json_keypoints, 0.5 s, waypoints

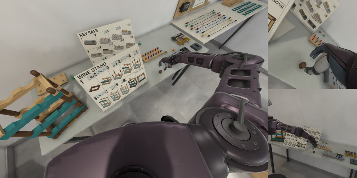R 535 -358 74, -1 0 -100, 95 32 0, 38, tips 13 14 105, 20 64 105, 5 64 105, -9 34 55, -18 33 50. Base. Camera 113 -18 642, 44 -10 -89, -23 -97 0
{"arm": {"points": [535.7, -358.2, 194.2, 507.8, -366.8, 74.3, 562.4, -348.6, 74.1], "thumb": [12.7, 14.1, 104.8], "index": [19.7, 64.1, 105.1], "middle": [5.3, 64.4, 105.1], "ring": [-8.7, 33.9, 55.3], "little": [-18.2, 32.8, 50.0]}, "base": [0.0, 0.0, 0.000]}

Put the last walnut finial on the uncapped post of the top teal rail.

{"arm": {"points": [537.5, -358.4, 154.8, 509.7, -367.5, 34.9, 564.8, -349.4, 34.8], "thumb": [12.7, 15.1, 104.8], "index": [19.6, 64.9, 105.1], "middle": [5.2, 64.3, 105.1], "ring": [-8.8, 33.8, 55.3], "little": [-17.7, 32.6, 49.7]}}
